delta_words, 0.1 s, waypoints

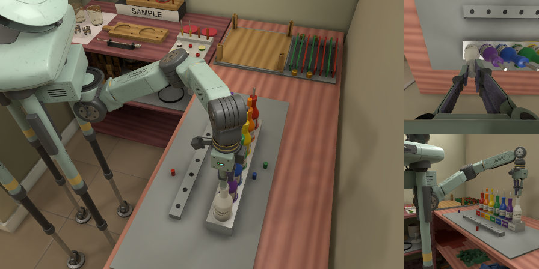R 35 720 488, 0 100 0, 31 0 95, 13. Base. Camera 981, -3 74 67, 100 4 0

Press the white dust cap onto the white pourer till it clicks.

R down 4 tipright 1 close 12 B501500500
